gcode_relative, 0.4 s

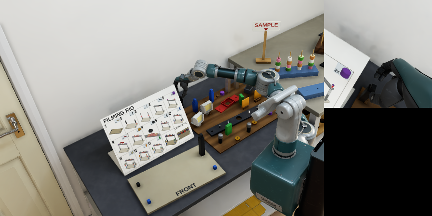R 750 -231 926, 7 20 -98, 99 -16 4, 35, tips 15 22 124, 23 72 125, 6 73 125, -10 40 66, -21 39 60. Base. Camera -286 852 2085, 57 -52 -64, -73 -67 -11

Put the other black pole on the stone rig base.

G91 G1 X0.5 Y0.5 Z-39.7 A0.5 B0.2 C-0.5 S25.0
M100 (thumb) 0.1 4.8 0.0
M100 (index) 0.0 -3.7 0.0
M100 (middle) 0.0 -4.7 0.0
